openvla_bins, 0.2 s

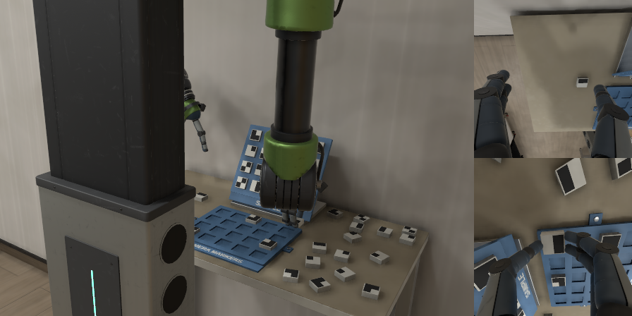R 165 169 1315, -3 95 32, -53 26 -81, 32, tips 0 -24 145, 12 25 146, -12 25 146. L -165 -51 1619, -3 95 31, 78 22 -59, 126, tips 0 75 145, 12 -74 147, -12 -74 147. Base. Camera 632, 3 -95 -32

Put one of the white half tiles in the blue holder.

121 133 133 128 128 128 35 128 128 128 128 128 128 128 128 128 128 128 128 128 128 128 255 128 128 128 128 128 128 128 128 128 128 128 128
